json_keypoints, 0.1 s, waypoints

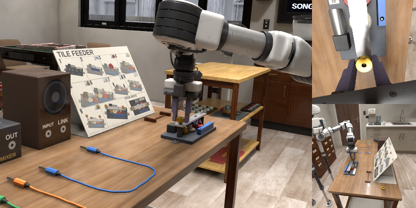R 608 -134 75, 0 1 -100, -100 2 0, 29. Base. Camera 275 961 373, 35 -91 -22, -93 -37 5
{"arm": {"points": [607.6, -134.6, 194.8, 632.5, -134.4, 74.9, 583.5, -133.4, 74.7]}, "base": [0.0, 0.0, 0.000]}

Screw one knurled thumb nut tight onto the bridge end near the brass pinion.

{"arm": {"points": [607.8, -134.6, 193.9, 617.7, -137.1, 73.9, 598.7, -130.6, 73.9]}, "base": [-0.6, 0.3, 0.000]}
